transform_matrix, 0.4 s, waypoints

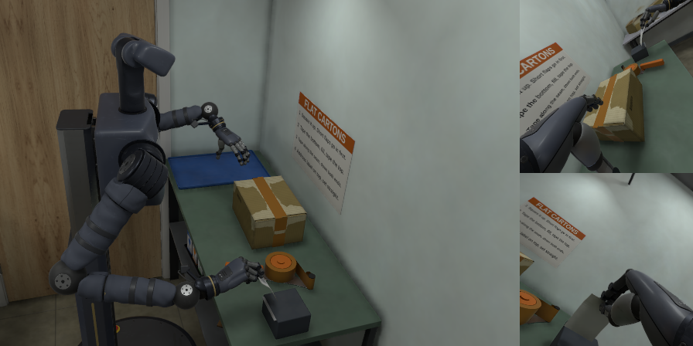R 378 -314 189, 83 20 -52, 50 13 85, 0, tips 15 42 123, 22 51 126, 4 51 125, -10 43 56, -22 42 51. L 414 347 200, 13 -19 -97, -56 80 -23, 96, tips 15 24 116, 21 -118 117, 4 -118 118, -12 -119 114, -28 -114 95. Base. Camera 70 -1350 1153, 23 83 -50, 97 -22 8
right matrix: -0.240 0.503 0.830 0.378 0.971 0.134 0.199 -0.314 -0.011 0.854 -0.520 0.189; gripper: 0.000; thumb: 0.015 0.042 0.123; index: 0.022 0.051 0.126; middle: 0.004 0.051 0.125; ring: -0.010 0.043 0.056; little: -0.022 0.042 0.051
left matrix: -0.817 -0.561 0.133 0.414 -0.576 0.796 -0.185 0.347 -0.002 -0.228 -0.974 0.200; gripper: 0.096; thumb: 0.015 0.024 0.116; index: 0.021 -0.118 0.117; middle: 0.004 -0.118 0.118; ring: -0.012 -0.119 0.114; little: -0.028 -0.114 0.095
base: 0.000 0.000 0.000

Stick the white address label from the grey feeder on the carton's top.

right matrix: -0.521 0.462 0.717 0.408 0.853 0.288 0.435 -0.224 -0.005 0.839 -0.544 0.224; thumb: 0.016 0.065 0.112; index: 0.019 0.034 0.117; middle: 0.005 0.038 0.117; ring: -0.010 0.043 0.055; little: -0.021 0.041 0.051
left matrix: -0.817 -0.561 0.132 0.415 -0.576 0.796 -0.185 0.347 -0.002 -0.227 -0.974 0.200; thumb: 0.015 0.025 0.116; middle: 0.004 -0.119 0.117; ring: -0.012 -0.119 0.115; little: -0.029 -0.115 0.095
base: 0.000 0.000 -0.001
